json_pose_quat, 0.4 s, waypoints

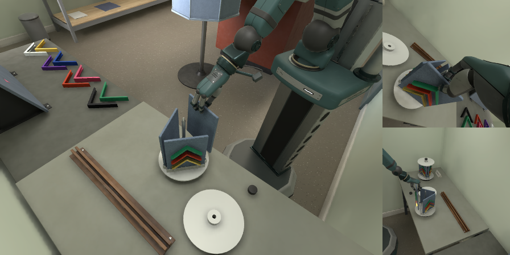R 552 -4 261, 14 -13 -98, 98 15 12, 3, tips 16 36 124, 22 54 125, 5 54 125. Base. Camera 837 381 706, -35 -56 -75, -86 51 3
{"arm": {"position": [0.552, -0.004, 0.261], "rotation": [0.097, 0.652, 0.752, -0.005], "gripper": 0.003, "thumb": [0.016, 0.036, 0.124], "index": [0.022, 0.054, 0.125], "middle": [0.005, 0.054, 0.125]}, "base": [0.000, 0.000, 0.000]}

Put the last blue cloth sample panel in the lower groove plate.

{"arm": {"position": [0.564, -0.006, 0.244], "rotation": [0.099, 0.653, 0.751, -0.003], "gripper": 0.000, "thumb": [0.019, 0.054, 0.117], "index": [0.020, 0.042, 0.120], "middle": [0.005, 0.048, 0.122]}}
